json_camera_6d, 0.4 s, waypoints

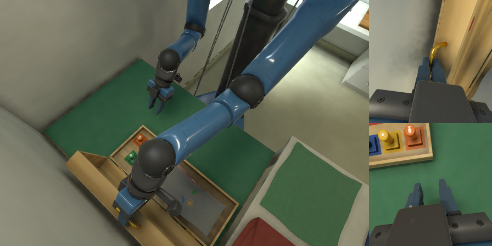R -124 -62 817, -32 71 62, -80 -56 23, 32. L -149 239 494, -42 76 49, 49 -27 83, 8. Base. Camera 804, 6 -46 -89
{"right": {"position": [-0.124, -0.062, 0.817], "rotation": [-0.513, 0.421, -0.748, -0.795, -0.560, 0.230], "gripper": 0.032}, "left": {"position": [-0.149, 0.239, 0.494], "rotation": [-0.766, -0.587, 0.261, 0.487, -0.265, 0.832], "gripper": 0.008}, "base": [0.000, 0.000, 0.000]}

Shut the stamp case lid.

{"right": {"position": [-0.124, -0.062, 0.817], "rotation": [-0.513, 0.420, -0.748, -0.795, -0.561, 0.230], "gripper": 0.032}, "left": {"position": [-0.111, 0.192, 0.505], "rotation": [-0.771, -0.587, 0.246, 0.456, -0.240, 0.857], "gripper": 0.005}, "base": [0.000, 0.000, 0.000]}
